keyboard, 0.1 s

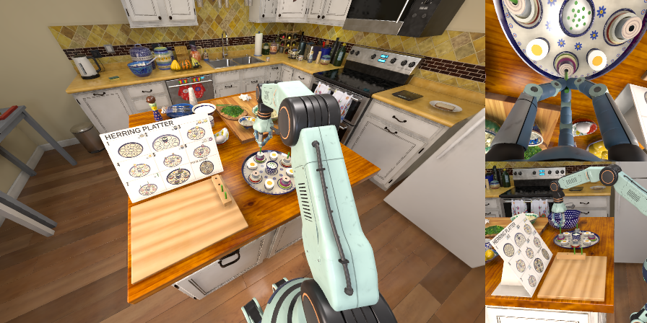R 95 500 647, 0 100 0, -98 0 -20, 2, tips 0 -8 146, 8 4 147, -9 5 146. Base. Camera 616, 0 70 72, 100 0 0

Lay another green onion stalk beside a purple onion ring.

> f2 x2
